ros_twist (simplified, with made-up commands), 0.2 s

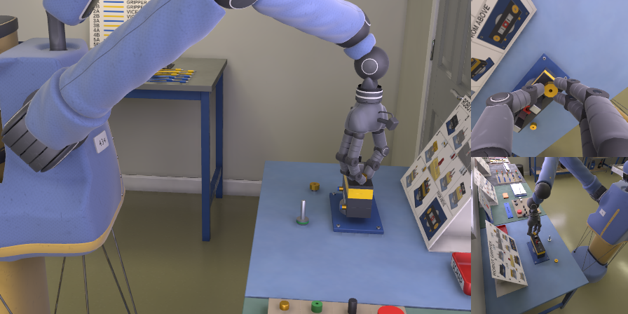R 790 -112 142, 0 0 -100, -83 -56 0, 15, tips 0 -20 175, 15 17 177, -15 18 177. Base. Camera 500 -1492 680, -1 94 -34, 100 1 1

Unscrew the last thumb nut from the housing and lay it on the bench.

twist: {linear: {x: -0.001, y: 0.000, z: 0.002}, angular: {x: -0.01, y: 0.02, z: 0.52}}
gripper: {position: 0.002}
thumb: {thumb_x: 0.000, thumb_y: -0.078, thumb_z: 0.031}
index: {index_x: 0.000, index_y: 0.056, index_z: 0.021}
middle: {middle_x: 0.000, middle_y: 0.067, middle_z: 0.023}
cmd_vel: {linear: {x: 0.000, y: 0.000}, angular: {z: 0.00}}
